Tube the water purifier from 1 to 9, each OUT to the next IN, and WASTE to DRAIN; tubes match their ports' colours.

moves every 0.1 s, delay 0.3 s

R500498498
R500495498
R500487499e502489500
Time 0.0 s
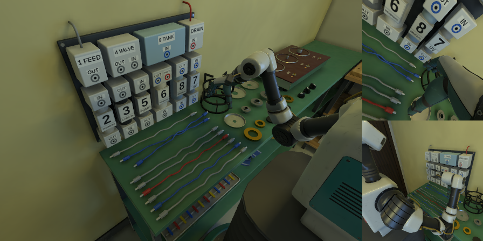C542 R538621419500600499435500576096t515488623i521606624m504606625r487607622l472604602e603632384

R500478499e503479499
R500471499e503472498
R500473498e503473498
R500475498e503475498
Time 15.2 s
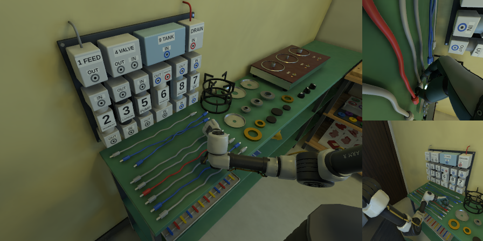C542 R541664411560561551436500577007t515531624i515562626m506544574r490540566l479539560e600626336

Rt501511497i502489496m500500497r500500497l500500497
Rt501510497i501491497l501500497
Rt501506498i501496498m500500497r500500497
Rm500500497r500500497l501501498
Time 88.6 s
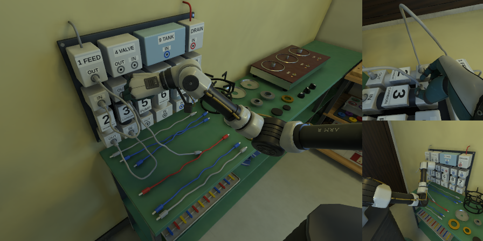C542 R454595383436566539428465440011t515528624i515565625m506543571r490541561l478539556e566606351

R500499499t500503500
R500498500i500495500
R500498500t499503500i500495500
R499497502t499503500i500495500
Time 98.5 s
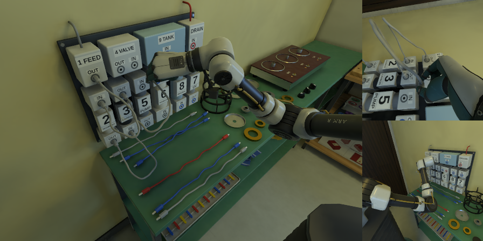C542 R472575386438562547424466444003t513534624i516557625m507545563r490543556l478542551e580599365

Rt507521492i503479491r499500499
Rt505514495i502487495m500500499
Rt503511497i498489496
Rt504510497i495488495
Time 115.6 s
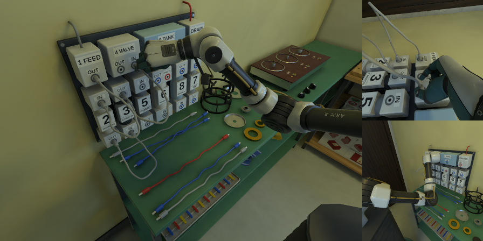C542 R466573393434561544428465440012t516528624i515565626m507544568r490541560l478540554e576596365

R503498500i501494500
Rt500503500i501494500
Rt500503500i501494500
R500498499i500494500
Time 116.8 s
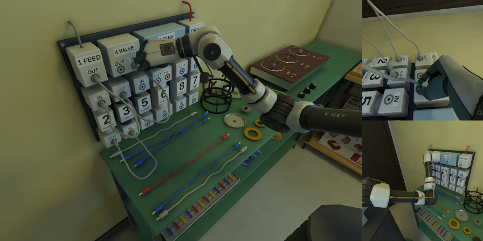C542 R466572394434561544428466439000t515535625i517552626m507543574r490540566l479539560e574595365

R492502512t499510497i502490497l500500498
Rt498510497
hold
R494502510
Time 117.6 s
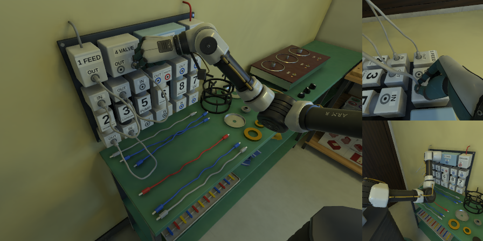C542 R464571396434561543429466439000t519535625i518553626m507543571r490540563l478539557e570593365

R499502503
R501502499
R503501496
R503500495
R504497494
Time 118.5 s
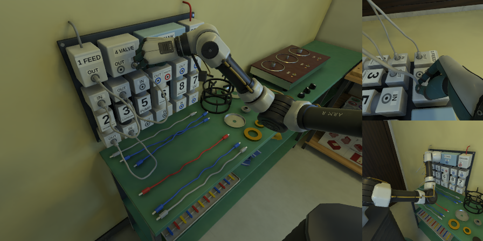C542 R465571395434561544428466439000t516537625i517553626m507543571r490540563l478539557e573594365

R517485499500501499500t501510497i501490496m500500499
R519492505501502498500t501511497i501489496r500501499
R518509513503503496500t502512496
R517528519504503495500t502512496i502487495m500500499l501501499
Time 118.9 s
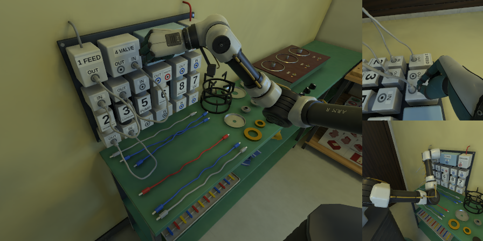C542 R472564393435561545428467440000t514540624i517550625m507543571r490541563l478539557e579591370

R517543524505504493500t502514495i502486494r500500499
R517551525505504492500t501506498i501494498m500500497r500500497l501501498
R517554524505503492500t501504499i501498499m500500497l500500498
R518556523504502491500t501503499m500501498
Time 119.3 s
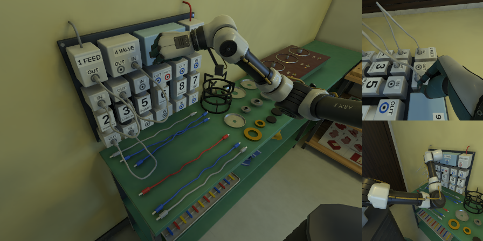C542 R479574401441563551423475442000t514540624i517549625m507543570r490541562l479540556e591588374

R520557521504502491500
R520557519504502492500t501503499i500501500m500500502r500500502l500500502
R521557518504502494500i500501500m500500503r500500503
R522558517504503496500m500500503l500500502
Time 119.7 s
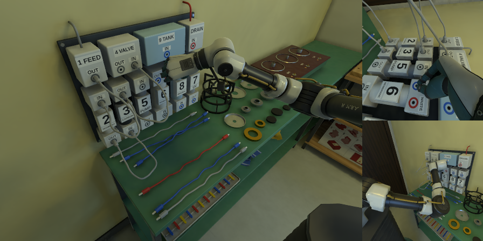C542 R486597411451566557419488443000t514538624i518549625m507544567r490541559l479540554e601588375

R525558516505503498500r500500502
R526557515506503499500l501500501
R528557514507503500500
R528555514507503501500
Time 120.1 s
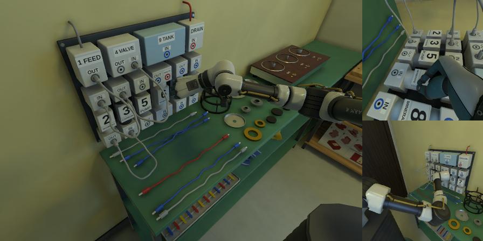C542 R495621419457565562416496446000t514538624i518549625m507544570r490541562l478540556e609592373

R526550514507503502500
R521543514506502502500t500503499
R512535512505501501500
R503528512503501501500
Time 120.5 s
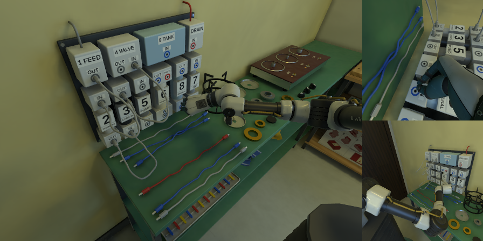C542 R506644426459559570414500449000t514538624i518549625m507544570r490541563l479540557e615599367

R496520511
R493515511
R495507506r500500499
R498501501
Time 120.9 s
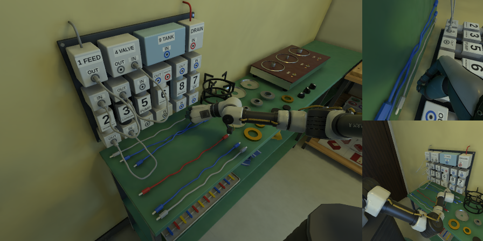C542 R509656431459555573413500450000t514538624i518549625m507544570r490541563l479540557e612604364

hold
hold
hold
hold
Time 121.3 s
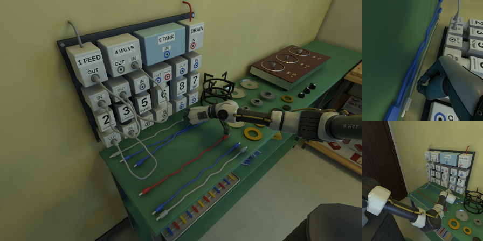C542 R507659434459555573413500450000t514538624i518549625m507544570r490541563l479540557e606606363

hold
R500497498
Ri500501500
R500497497
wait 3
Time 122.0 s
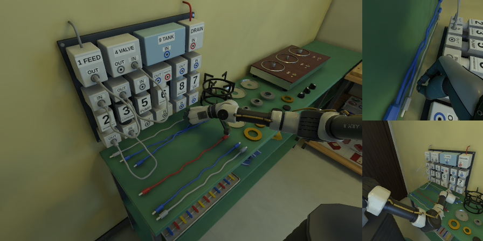C542 R507659434459555573413501450000t514538624i518549625m507544570r490541562l479540557e606606363

R496498506t500503498
R492499514
R489500517
R490504515t501504499i501501500m500500499r500500499l500500499
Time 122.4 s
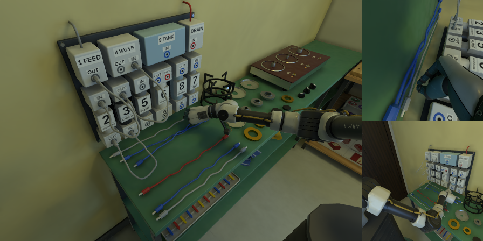C542 R507659434459555573413501450000t514538624i518549625m507544570r490541562l479540557e605606363

R494507509m500500498
R498508504i500501500r500501499l500500499
R501507500l500500499
R504503496
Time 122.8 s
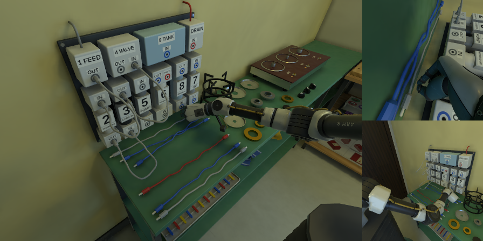C542 R503661440458555573413500450000t514538624i518549625m507544570r490541561l479540556e595604364

R507500492499500499500t501511496i501491496
R508498489t503527488i505475486
R506494491t506540477i508464473m500500498r500500498l500501499
R502490495t508542475i508464471m500500497r500500497l500501498
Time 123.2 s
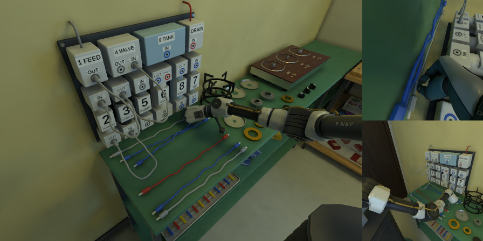C542 R504663440458554573413500450000t514538624i518549625m507544569r490541561l479540555e596605363

R500484498t511538477i508467474m500500497
R500482498t510522487i503486489m500500497r499501498l500501498
R500486498i501496498m500500498r499501498l500501498
Rt509518490i501495496
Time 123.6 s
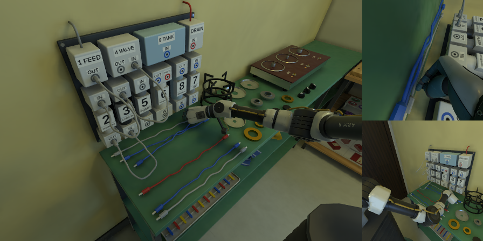C542 R505661438458555573413500450000t509557615i522525611m507545566r490541559l478541553e600605364

Rt508515491i501496497m500500498r500501498l500501498
Rt506508496i501502501m500501498r500501498
Rt504500500i499508506r500501498l500501498
R505496497500498499500t503493504i499514510m500501498r500501498l500501498
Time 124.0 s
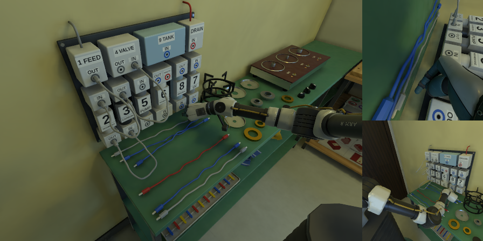C542 R505657438458555573414500450000t511560614i522524611m506549566r490542556l478542551e602604364

R513493494498495498500t502486507i498520512m500501498r500501498
R518490488496492496500t502483507i499520510m500498499r500501500l500499500
R518489482493489494500i501517508m500496500r500499503l501498503
R519486479494489496500m500495501r500498504l501498504
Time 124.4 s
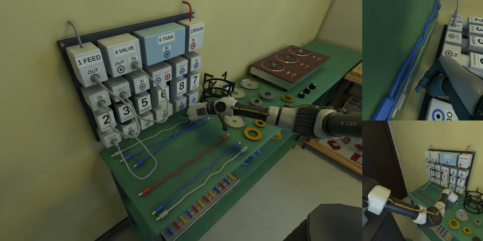C542 R506657438457555572414501448000t510558616i519531617m506550565r490544554l477543549e603604365

R521483478498493500500t503493502m500496502r500498504l501498504
R516490482500497502500i501506502m500498502r500499503l501499503
R503506492m500499502r500500502
R492516502
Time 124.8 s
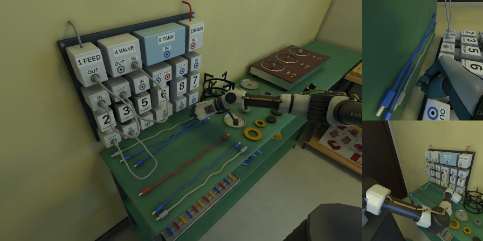C542 R514653431452562561422502437000t509548620i520543623m506546565r490542557l478541552e613594371

R487518507t502495502i501507503r500500501
R490511507
Rt502495501l500500501
R500499499t502496501i501505502
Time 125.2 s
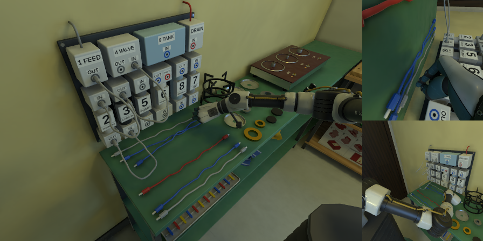C542 R514657430450561561423500436000t509546620i520543623m506544567r490542560l479540554e614594371

hold
Rt503513494i501484492m500500501
R499498500t501493502i498504501m500500507r500499506l501499505
R494499506
